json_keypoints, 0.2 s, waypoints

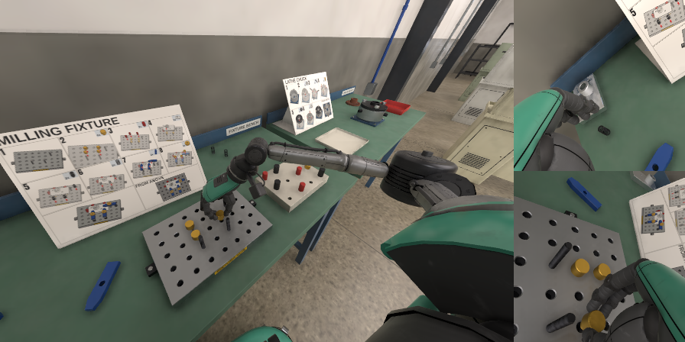R 425 -91 59, 0 0 -100, 25 97 0, 15, tips 16 31 124, 23 61 125, 6 62 125, -10 43 56, -22 42 51. L 385 424 178, 1 -1 -100, -98 -17 -1, 96, tips 15 12 123, 21 -106 124, 4 -106 125, -13 -107 122, -28 -104 102. Base. Head -26 35. Camera 120 -39 476, 67 -36 -65, -44 -90 4
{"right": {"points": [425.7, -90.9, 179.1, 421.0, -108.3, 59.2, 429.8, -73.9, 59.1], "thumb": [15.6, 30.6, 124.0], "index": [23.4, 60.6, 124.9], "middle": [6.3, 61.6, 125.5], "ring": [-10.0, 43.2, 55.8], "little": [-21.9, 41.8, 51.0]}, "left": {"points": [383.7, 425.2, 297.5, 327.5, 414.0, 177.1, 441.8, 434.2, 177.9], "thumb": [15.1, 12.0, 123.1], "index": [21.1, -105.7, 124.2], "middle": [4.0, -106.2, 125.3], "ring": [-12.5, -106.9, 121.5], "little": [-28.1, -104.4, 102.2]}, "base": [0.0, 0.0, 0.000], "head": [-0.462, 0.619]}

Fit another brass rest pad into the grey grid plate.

{"right": {"points": [425.6, -91.4, 163.7, 421.6, -101.5, 43.8, 427.1, -81.1, 43.7], "thumb": [16.6, 51.1, 117.1], "index": [22.3, 52.2, 121.9], "middle": [5.6, 51.3, 121.2], "ring": [-10.3, 42.7, 55.9], "little": [-21.3, 41.4, 51.0]}, "left": {"points": [383.2, 424.4, 297.5, 326.8, 413.9, 177.2, 441.2, 433.1, 177.7]}, "base": [0.1, 0.0, 0.000], "head": [-0.452, 0.606]}
